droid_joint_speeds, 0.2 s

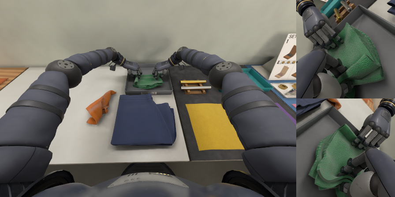R joints 89 10 -122 28 -13 68 85, 687 -73 36, 6 15 -99, -4 99 15, 3, tips 15 39 124, 25 56 126, 3 59 125, -13 53 123, -28 53 109. L joints 91 12 -124 32 -12 64 86, 689 86 36, 7 -15 -99, -1 99 -15, 3, tips 17 -43 123, 21 -61 126, 4 -60 125, -13 -55 122, -27 -57 109. Torso joints 599. Base. Head 0 52. Camera 124 0 504, 62 0 -78, 0 -100 0

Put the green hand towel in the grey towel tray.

[0.01, 0.01, 0.00, 0.04, 0.00, -0.02, 0.00, 1.00, 0.000, 0.000, 0.000, 0.000, 0.000, 0.000, 0.000, 0.000, 0.000, 0.000, 0.000, 0.000, 0.000, 0.000, 0.000, 0.00, 0.01, 0.00, 0.03, 0.00, -0.01, 0.00, 1.00, -0.001, 0.006, 0.006, 0.000, 0.000, 0.000, 0.000, 0.000, 0.000, 0.000, 0.000, 0.000, 0.000, 0.000, 0.000, 0.000, 0.000, 0.000, 0.00, 0.00, 0.00]
